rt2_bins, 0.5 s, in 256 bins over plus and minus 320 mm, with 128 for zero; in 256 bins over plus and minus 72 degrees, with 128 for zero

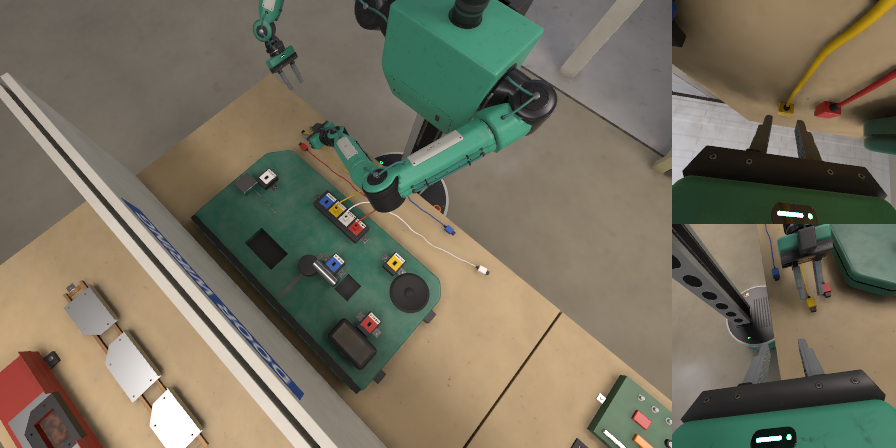R 233 -495 126, 1 67 -74, 100 -2 -1, 42. L 315 -342 36, 5 -81 -58, 100 5 0, 34. Base. Camera 788 293 1145, -23 -24 -94, -71 71 0

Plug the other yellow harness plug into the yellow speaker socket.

0 128 128 128 128 128 128 158 128 126 121 128 128 128 177 128 128 128
